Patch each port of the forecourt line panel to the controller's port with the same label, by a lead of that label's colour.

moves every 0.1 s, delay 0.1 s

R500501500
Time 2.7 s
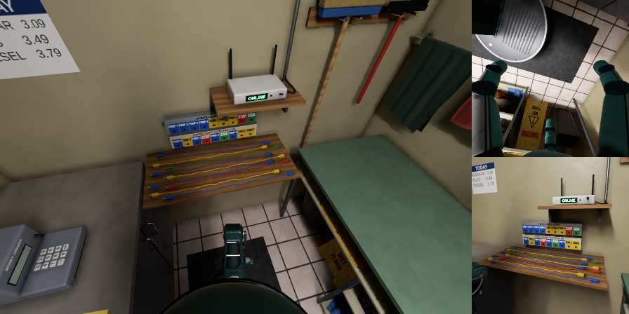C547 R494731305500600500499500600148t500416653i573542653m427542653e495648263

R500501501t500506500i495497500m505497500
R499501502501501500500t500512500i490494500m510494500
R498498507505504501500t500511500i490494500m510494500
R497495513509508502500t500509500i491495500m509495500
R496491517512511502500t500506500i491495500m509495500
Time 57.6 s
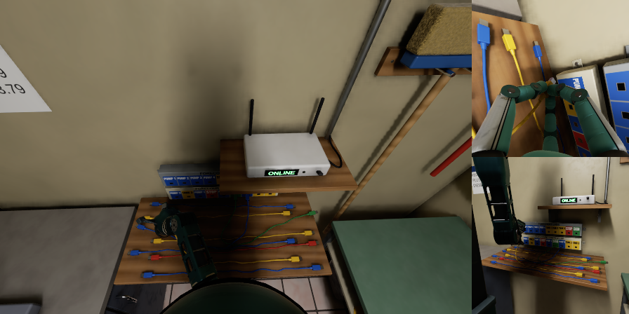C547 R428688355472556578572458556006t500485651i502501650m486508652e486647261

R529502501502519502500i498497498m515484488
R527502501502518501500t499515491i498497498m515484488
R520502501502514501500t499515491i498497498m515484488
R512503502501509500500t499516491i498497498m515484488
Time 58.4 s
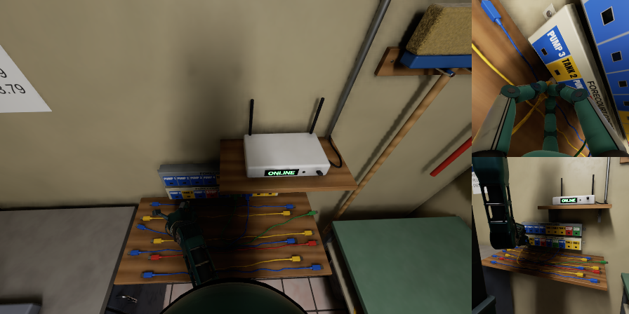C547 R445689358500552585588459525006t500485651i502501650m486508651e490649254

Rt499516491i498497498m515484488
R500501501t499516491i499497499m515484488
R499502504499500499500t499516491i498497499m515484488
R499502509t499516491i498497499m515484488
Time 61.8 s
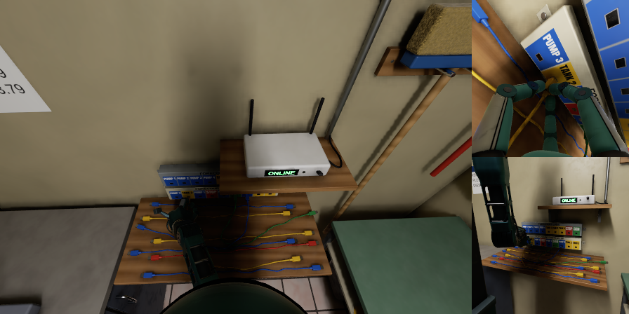C547 R445691363501541591587455520014t500481650i507504650m483510651e489649255

R499508489520497501500t500501502i504502502m501500502
R501506494515499500500t500502501m502499501
R502504498508500499500t500504500m504498500
Rt500504500m504498500
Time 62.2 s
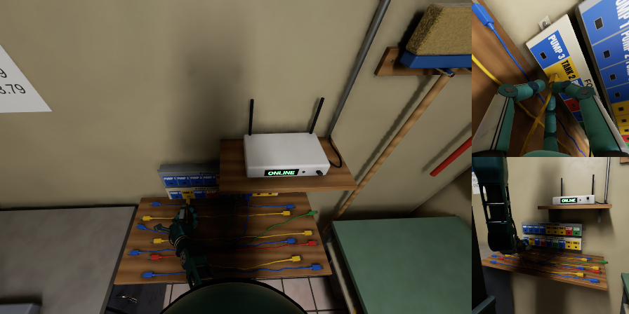C547 R445693358498517599586451510017t500481652i511506652m483510652e491649250

Rt500504500m504498500
Rt500504500m504498500
Rt500504500m504497500
Rt500504500m504497500
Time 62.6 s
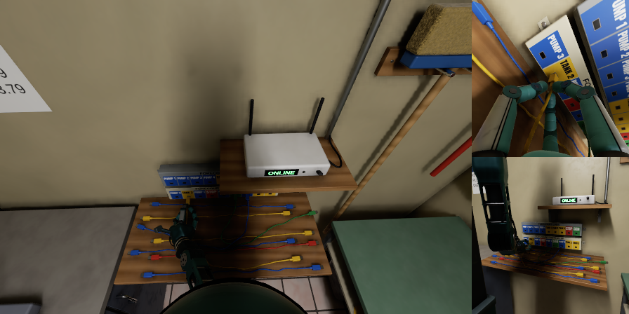C547 R445693358498514599586450509010t500486652i511506652m488507652e491649250

Rt500504500m505497500
Rt500504501m505497500
Rt500504500m505497499
Rt500506499m506497499
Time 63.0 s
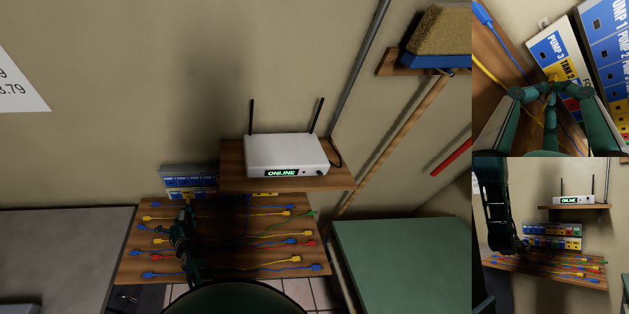C547 R445693358498514599586450509004t500491653i511506652m492505653e491649250

Rt500507499m502499498
Rt500505497i497498498m507496496
Rt500513493i487493493m517490489
Rt500518489i479488487m526485482
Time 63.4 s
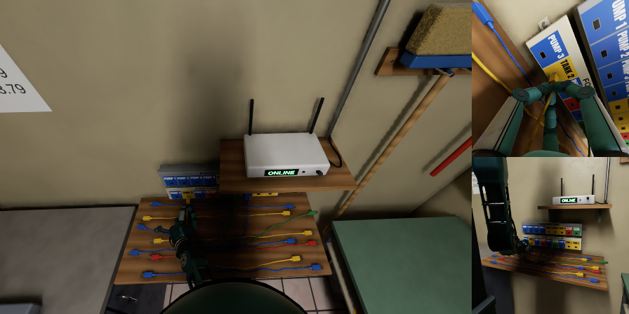C547 R445693358498514599586450509002t500494653i511506652m491505654e491649250

Rt500520487i478487484m528484479
hold
Ri479488485
hold
R501502501
hold
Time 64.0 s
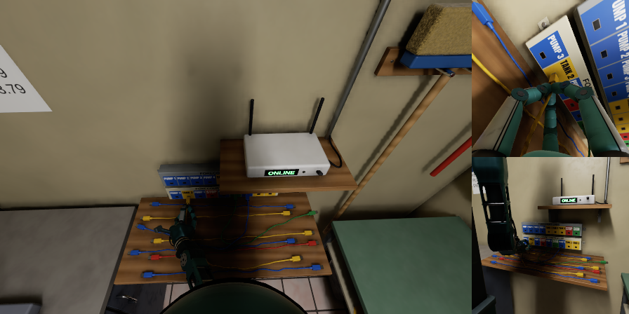C547 R445693358498514599586450509000t500494653i508505651m492505653e491649250

R501501502
R501500503
R501500505
R500500508
R500500512
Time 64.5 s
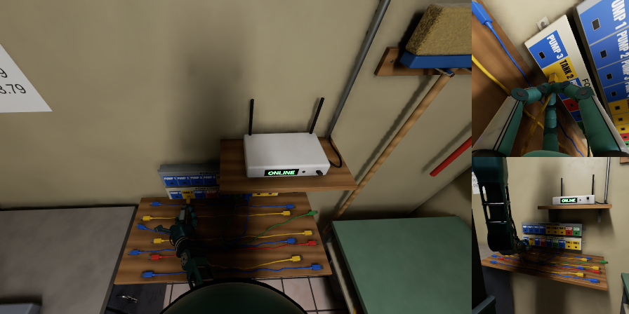C547 R445693359497515599586450510000t500494652i508505651m492505653e491649251

R500500515m528484480
R500500518m527484480
R500499521t500515491i484491490m522487485
R500498521t500511494i489494494m517490490
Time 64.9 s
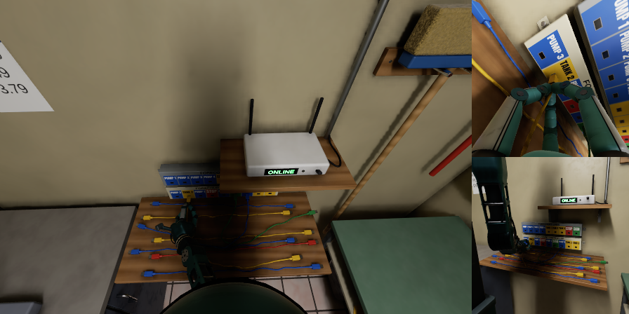C547 R445693362497515599586450510000t500494652i508505651m492504653e490649254

Rt500507497i494496497m513493494
R501499516501501501500t500506497i495497498m511494495
hold
hold
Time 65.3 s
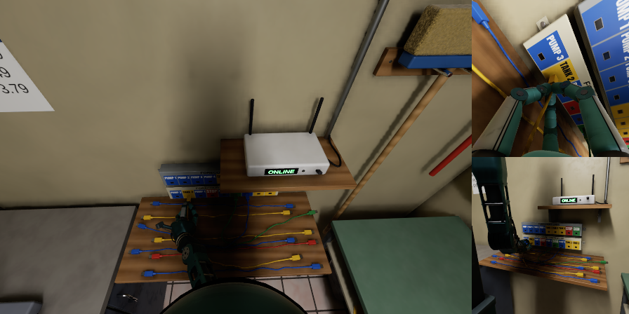C546 R445693363497515599586450510000t500494652i509505650m492505653e490649255

hold
R501499509
R501499503
R501499500t500502499i499499500m506497497
R501500499t500492500i505503501m496502499
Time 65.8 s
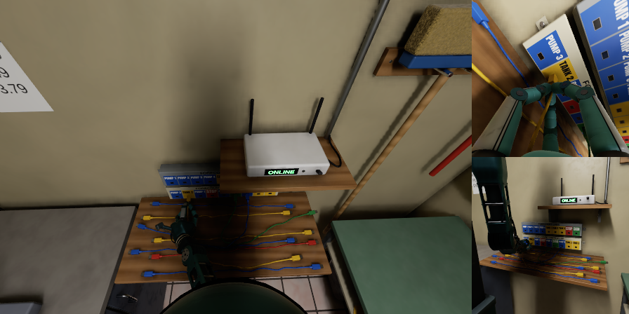C547 R445693361497514599586450510001t500493652i509505651m492505653e490649253

R501500498t500486500i509505502m490506499
R501500496t500486500i510506502m489506500
R501502491i506504501
R500501489t500499500i501501500m498501500
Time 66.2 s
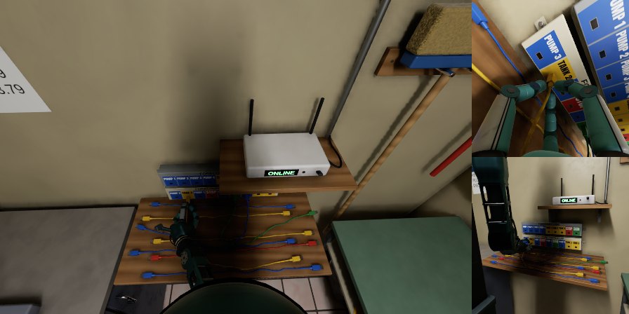C547 R445692359498514599586450509020t500481653i516509652m485509652e491649250

R501500490t500496500i504502500m496503500
R504495493499501500500t500496500i504502500
R513488493496504500500
R524479492493507500500m498501500
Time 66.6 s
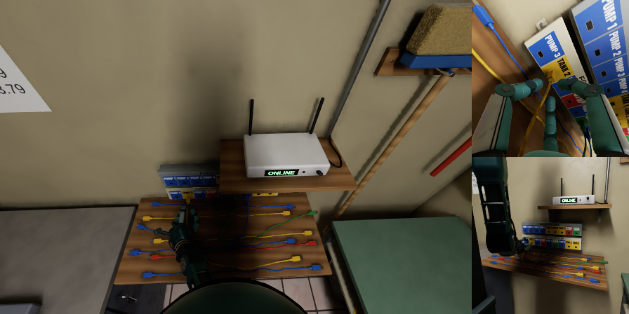C547 R446691355498515599586450509031t500476652i520512652m480512652e493650246

R538478493491511500500
R547481498490514501500
R550486502490515502500
R551489505490515502500
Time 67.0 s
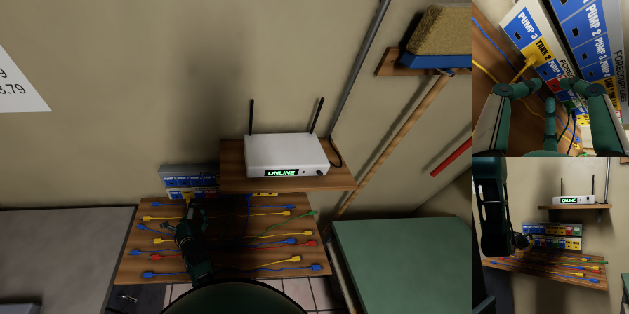C547 R459683352511526596587451503035t500474652i522513653m478513653e497650239

R551492506490515502500
R552493506491515502500
R552495505491515503500
R552497504492515503500
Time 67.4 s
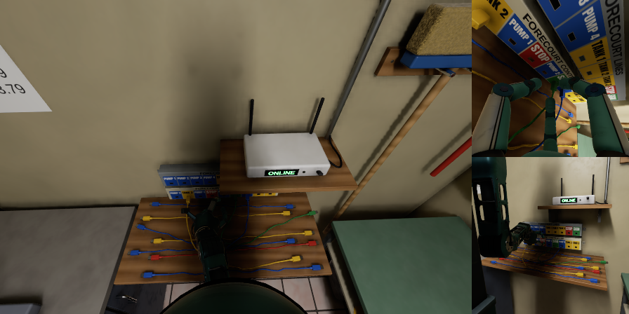C547 R481679353529540587588454492035t500474652i522513653m478513653e497650238

R552499503492515503500
R553502503492515504500
R553505503492516505500
R552507502492516505500
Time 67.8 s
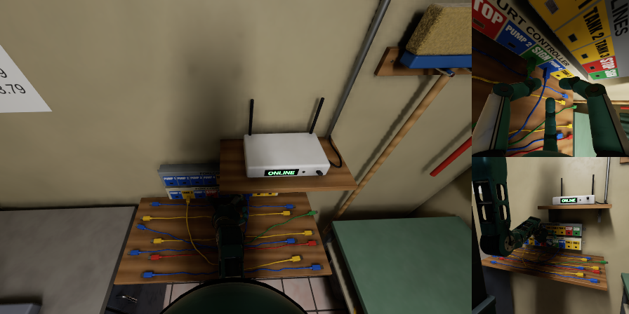C547 R503678354543551574588457479035t500474652i522513653m478513653e495650242

R551510500492516505500
R551514499493516506500
R549520498493516506500
R547524497493516507500
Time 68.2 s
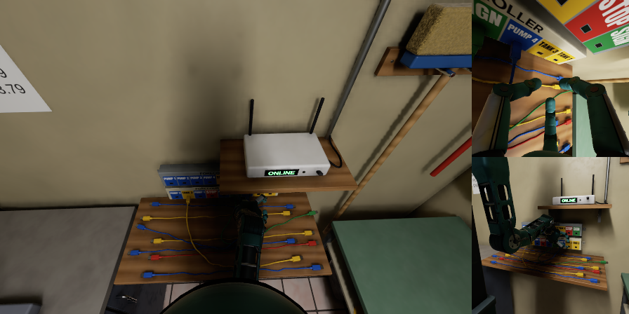C547 R525682353553562557585461464035t500474652i522513653m478513653e497650250

R542528498494514506500
R535529499495512506500
R522523499497508504500
R512513500
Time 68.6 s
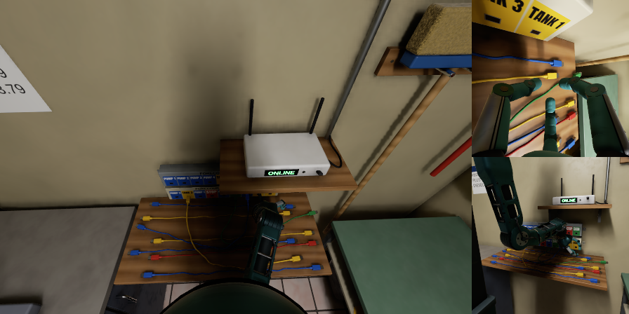C547 R542693352557572540580465450035t500474652i522513653m478513653e501648258

R504506500499501500500
hold
R499501500500500500500
hold
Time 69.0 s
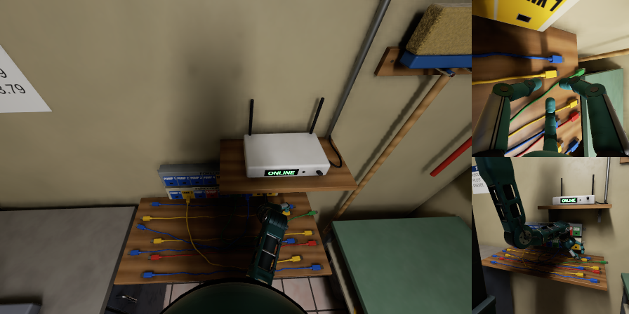C547 R546696352557573537578466448035t500474652i522513653m478513653e502648260

hold
R502502502
R504503504500501500500
R509505510500502500500
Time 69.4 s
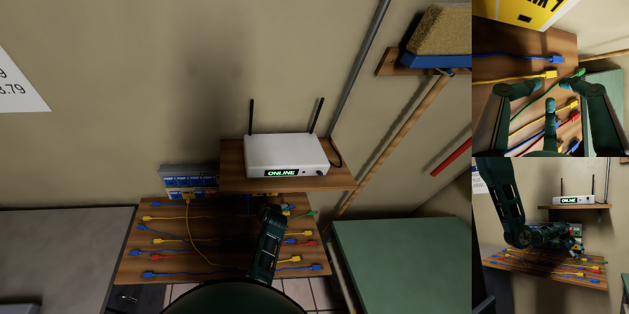C547 R545696352557573537578466448035t500474652i522513653m478513653e502648260

R513508515500502500500
R515511517501502500500
R513512514501502500500
R508512508
